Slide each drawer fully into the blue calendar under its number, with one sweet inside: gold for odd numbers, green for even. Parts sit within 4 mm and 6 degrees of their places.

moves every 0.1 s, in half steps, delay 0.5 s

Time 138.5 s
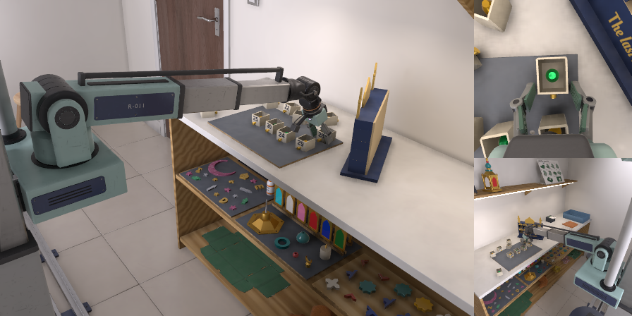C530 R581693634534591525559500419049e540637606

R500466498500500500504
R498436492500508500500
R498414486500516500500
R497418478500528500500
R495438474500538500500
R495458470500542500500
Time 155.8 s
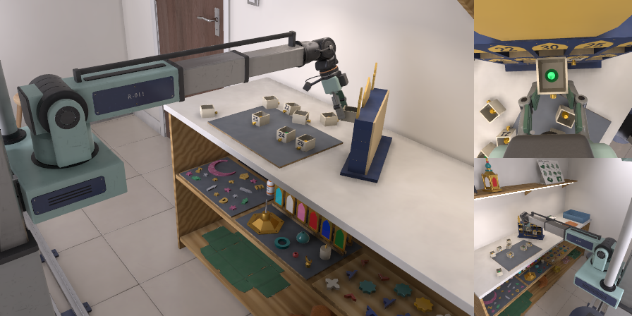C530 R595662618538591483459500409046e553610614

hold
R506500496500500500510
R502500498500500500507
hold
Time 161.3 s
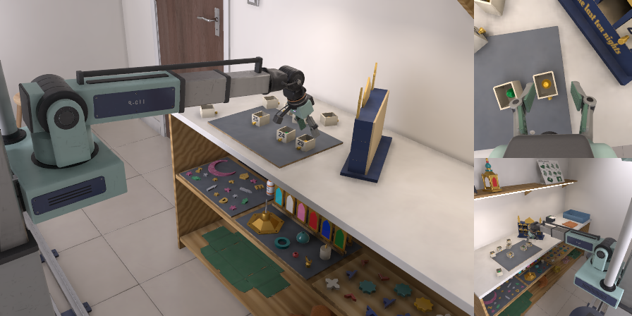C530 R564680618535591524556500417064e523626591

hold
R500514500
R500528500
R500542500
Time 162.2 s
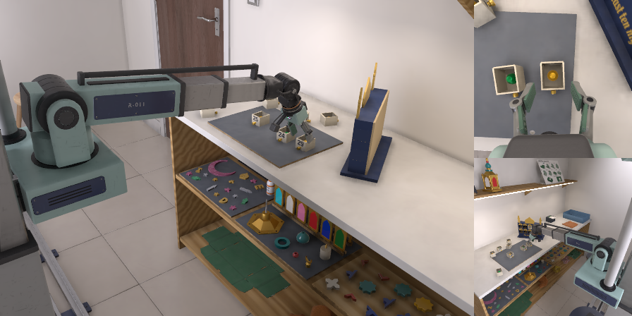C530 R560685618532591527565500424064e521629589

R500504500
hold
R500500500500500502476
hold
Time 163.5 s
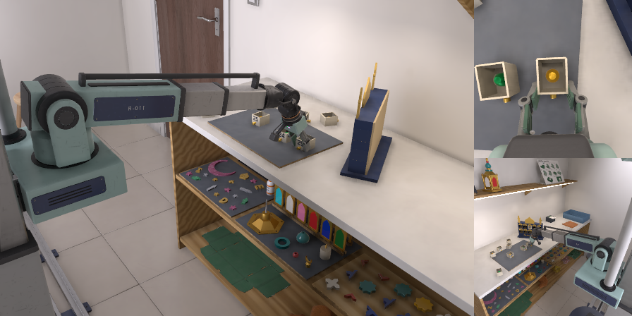C530 R560693618532591527565500424046e521637589

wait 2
R500484500
R502464500500502500500
R512436504500512500500
R524422513500522500500
R537438519500534500500
R547464523500542498500
R551486524500548498500
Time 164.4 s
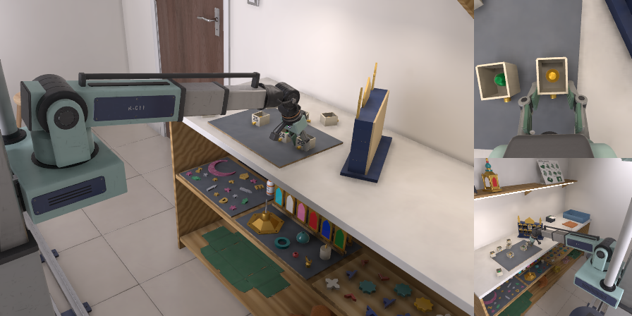C530 R560691618532591527565500424046e521636589

R553496526500548500500
R551500526500548500500
R551502526500548500500
R551500526500548500500
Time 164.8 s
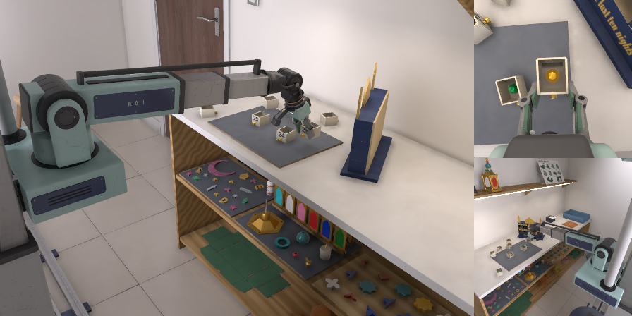C530 R565680620536591521551500414046e524625594

R551500526500550500500
R551500526500550500500
R549500526500548498500
R549500526500548498500
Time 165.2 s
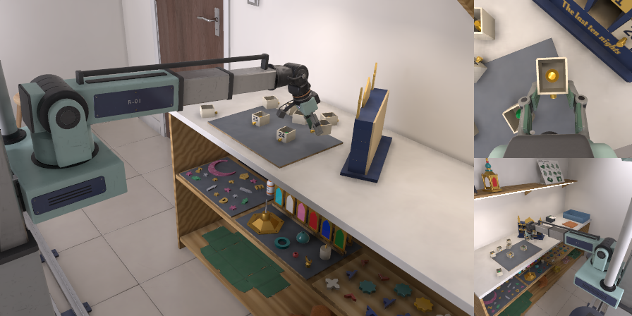C530 R573679624540591512528500404046e529625602

R551500526500548500500
R553500524500548500500
R555500520500546500500
R554500508500532500500
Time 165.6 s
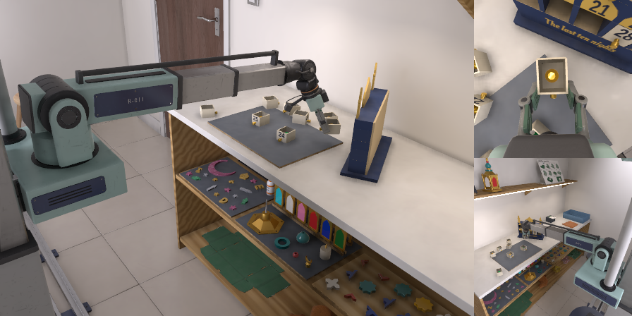C530 R583679629542591498495500400046e539625615

R548500497500520500500
R534498493
hold
hold
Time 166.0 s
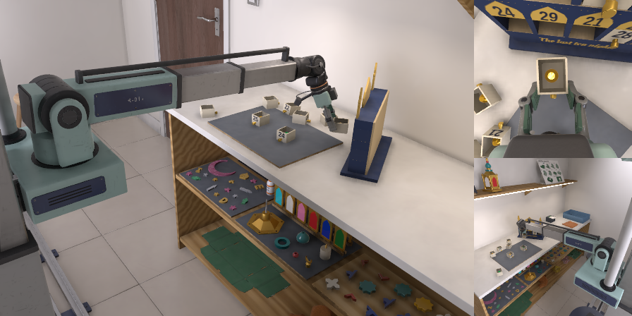C530 R591679633540591488470500404046e547626624

R500500500
hold
hold
R508500496
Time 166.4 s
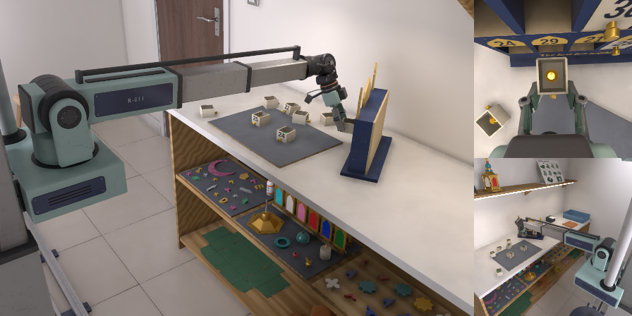C530 R599679633538591483459500409046e557626628

R518500493
R528500487
R534500485
R539500483
R539500483
R532500485
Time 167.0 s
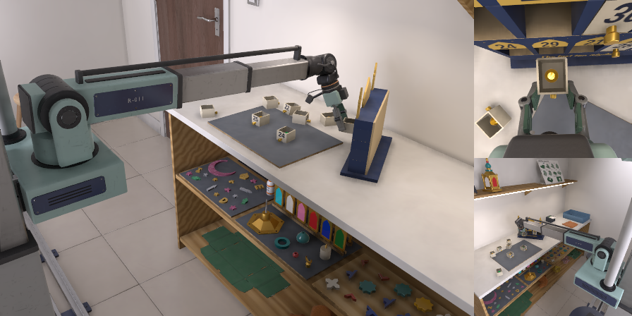C530 R600679632538591483459500409046e558626627

R524500489
hold
R506500496500500500510
R502500498500500500507
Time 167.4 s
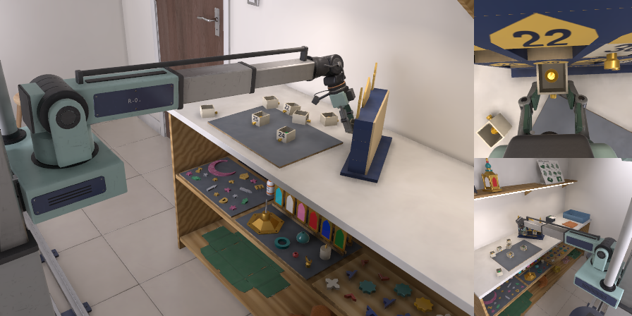C530 R605679630538591483459500409046e562626626

hold
hold
R498500502
R492498504
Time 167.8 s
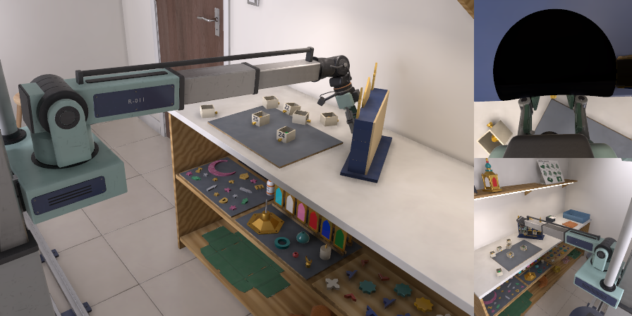C530 R609680628538591483459500409046e567626624

R482496507
R474496511
R470496513
R476498511
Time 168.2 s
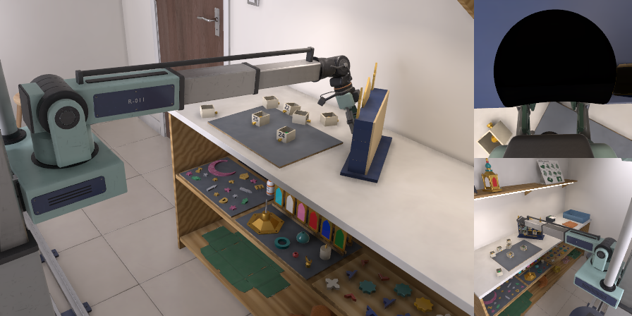C530 R609679628538591483459500409053e567626624

R486498508
hold
hold
R500500500500500500467
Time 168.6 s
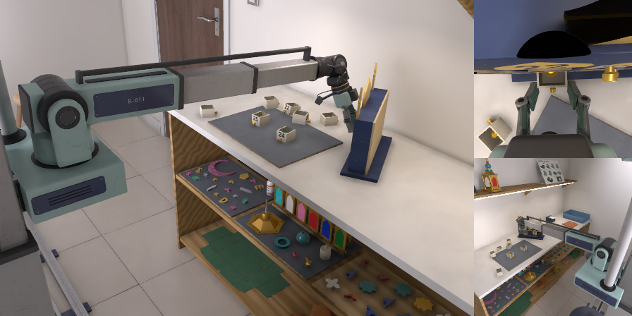C530 R606679630538591483459500409053e563625625

hold
hold
hold
hold
hold
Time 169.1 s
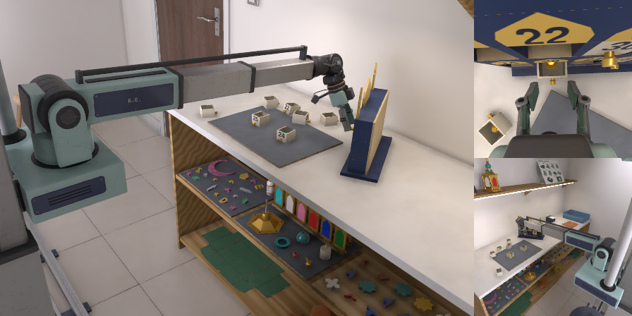C530 R604679631538591483459500409053e562625626

R506500496
R516500492
R526500489
R532500485
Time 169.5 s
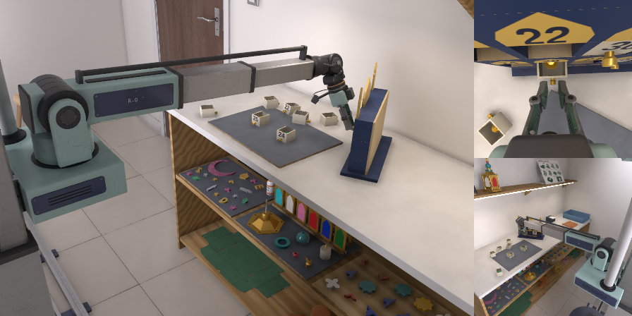C530 R604679631538591483459500409020e562625626

R530500487
R524500489
R514500494
hold
hold
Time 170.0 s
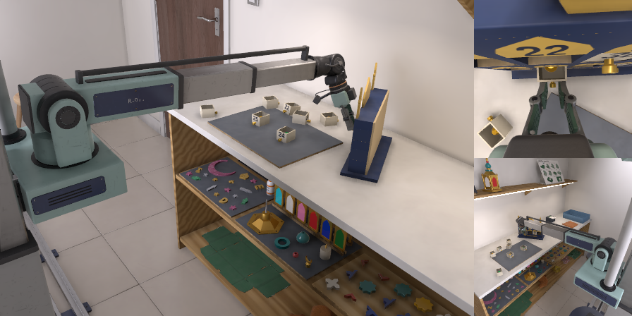C530 R607679629538591483459500409020e565625625

hold
R486500506
R469500517500498500500
R443502542500490502500
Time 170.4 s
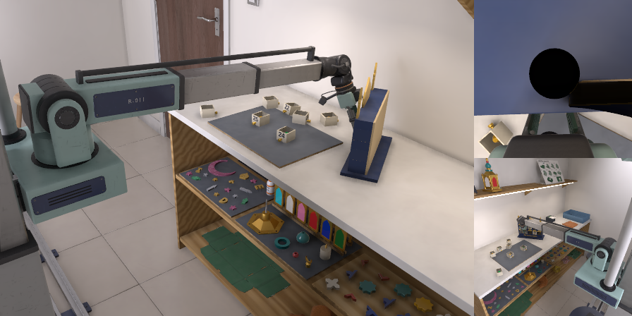C530 R610679628538591483459500409020e568625623

R424502566500482502500
R415504589502470504500
R415504601502462506540
R419506610502456508540
R419506612502454508540
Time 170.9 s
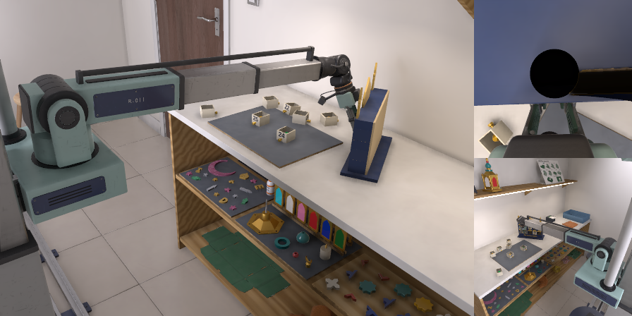C530 R609679628538591483459500409020e566625624

R421506612500454508531
R419504612500456508500
R421506612500456508500
R421506612500454508500
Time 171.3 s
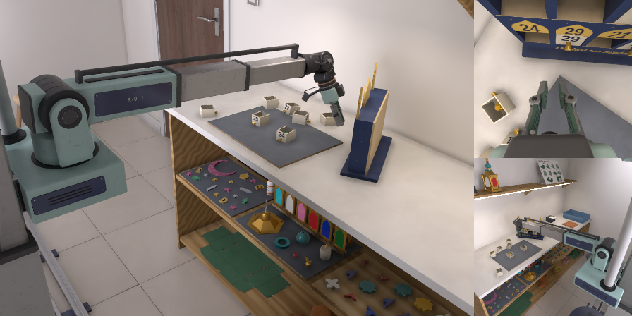C530 R595679642538592489474500404020e554625633

R419506612500454508500
R421504612498454508500
R421504610498456508500
R425504604498458506500
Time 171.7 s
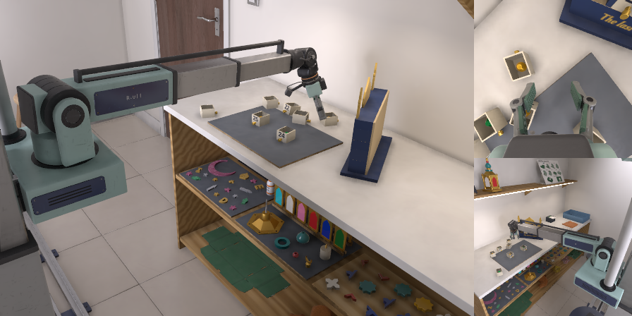C530 R579680664535594500504499400064e540625648

R439504582498466506500
R456504561500476504500
R477502533500486502500
hold
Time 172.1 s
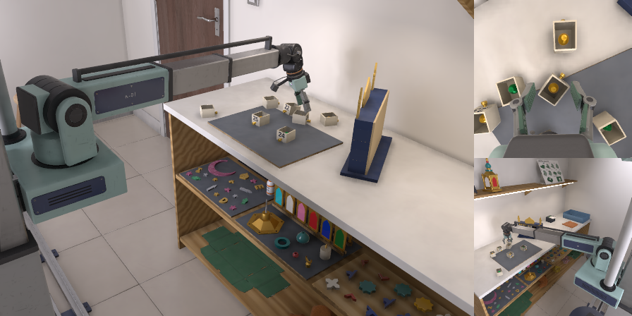C530 R566681683529595508531499405064e531625661

hold
R500500500
hold
hold
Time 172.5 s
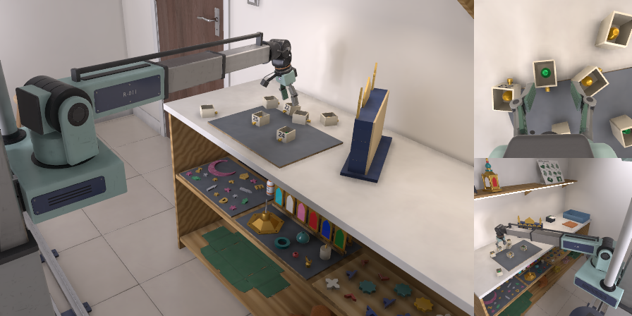C530 R556682696525596512547499412064e526625669

R500514500
R500528500
R500542500
R500546500
R500544498500500502500
R500534498
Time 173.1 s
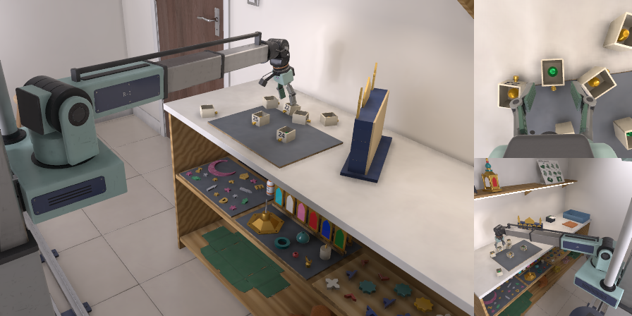C530 R555682698524596513550499413064e525626671

R500522500
hold
hold
R500502500
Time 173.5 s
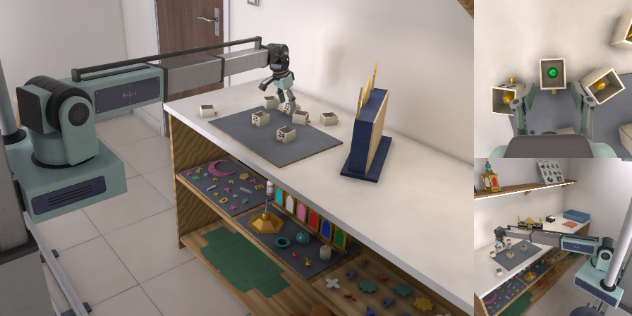C530 R555688698524596513550499413064e525631671

R500500500500500500476
hold
R500500500
hold
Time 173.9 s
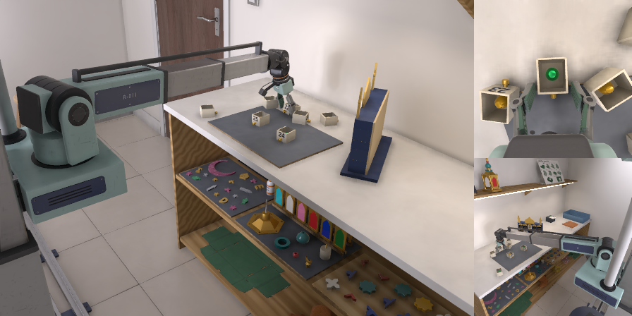C530 R555692698524596513550499413064e526635671

hold
hold
R500500500500500500493
R500500500500500500504
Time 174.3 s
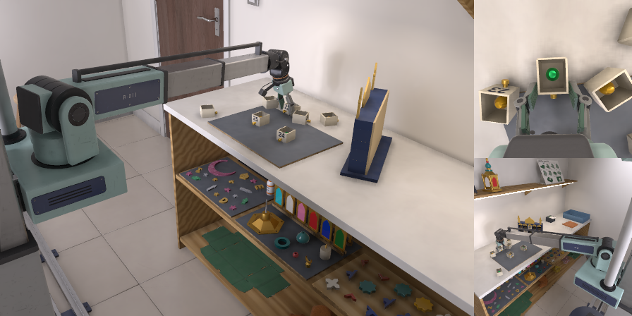C530 R555692698524596513550499413045e526635671

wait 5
R500484498
R504462494500502498500
R515432478500508498500
R527412459502518498500
R544418431502530496500
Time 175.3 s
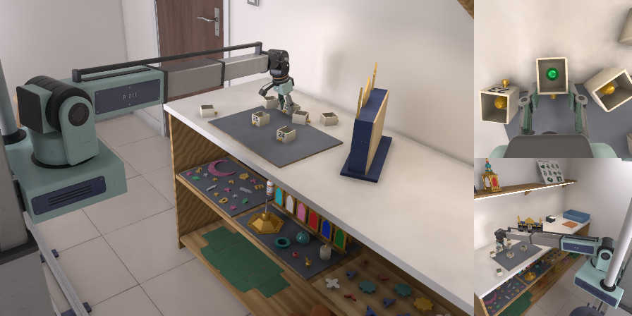C530 R555693698524596513550499413046e526635671

R557436410502540494500
R565456394502546492500
R569466388502548492500
R569468388502548492500
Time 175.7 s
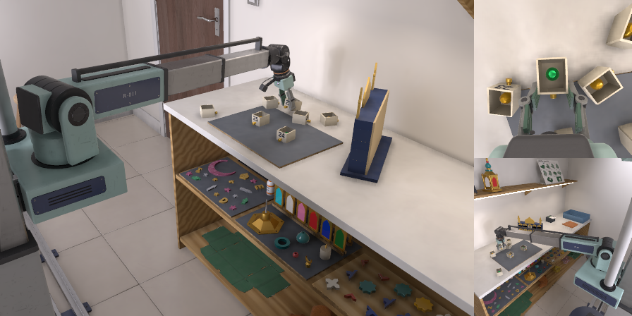C530 R557683694525596512546499411046e527626668

R569468390500548492500
R569470388500548492500
R569470388500548492500
R569470388498548492500
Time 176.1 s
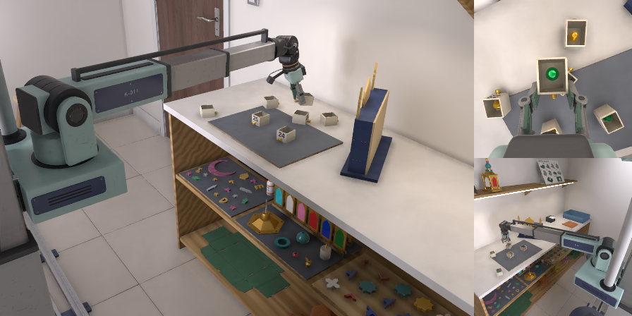C530 R567674678531595507522500402046e533619656

R569468388498548492500
R569470390498546492500
R571472398498542492500
R562480422498530494500
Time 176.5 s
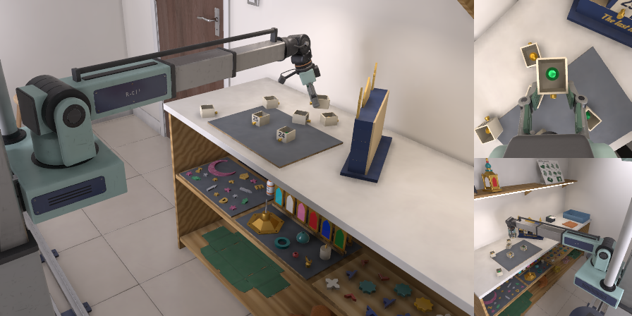C530 R578669661535594499497500400046e539616646

R552490450498518496500
R533496475
hold
hold
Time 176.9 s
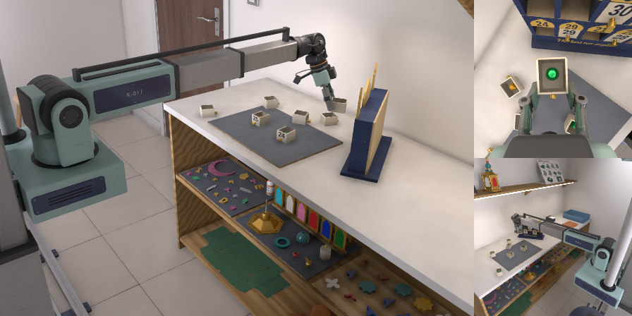C530 R590664642538592488469500405046e548612634

R500500500
hold
hold
R508500496
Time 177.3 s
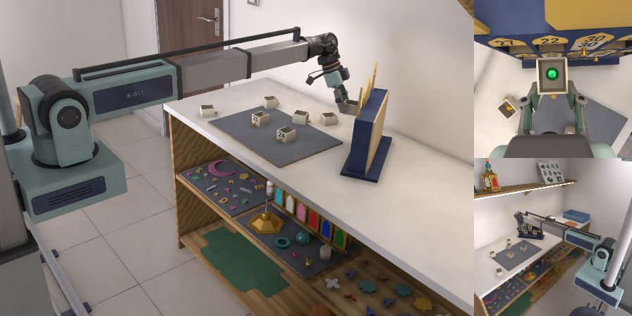C530 R598662633538591483459500409046e556610628

R518500493
R528500487
R534500485
R539500483
R539500483
R532500485
R524500489
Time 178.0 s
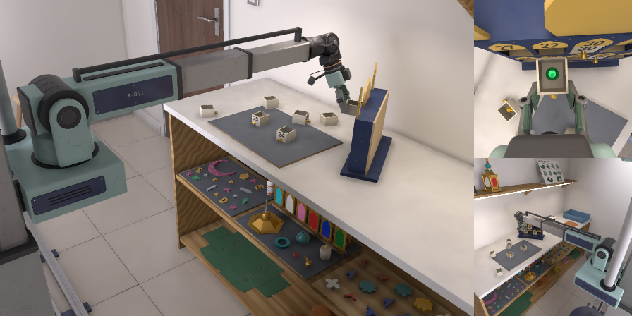C530 R600662632538591483459500409046e558610627

R514500494
R508500496500500502510
R502500498500500502507
hold
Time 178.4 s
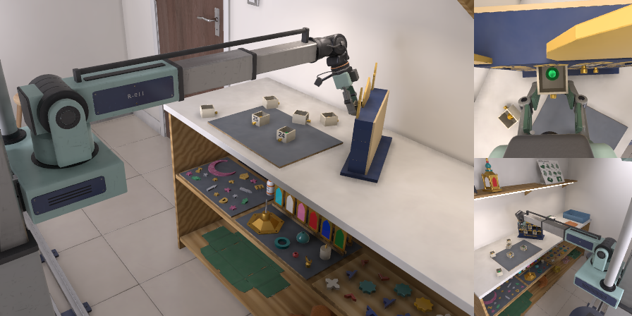C530 R606662630538591483459500409046e564610625

R500500500
R498500502
R492498504
R482498507500500498500
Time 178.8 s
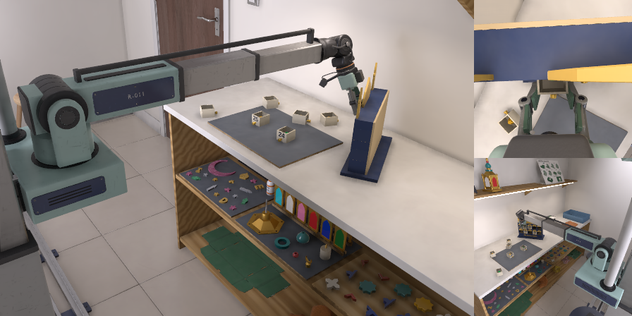C530 R609662628538591483459500409046e567610624

R474496511
R470496513
R478498511
R486498506
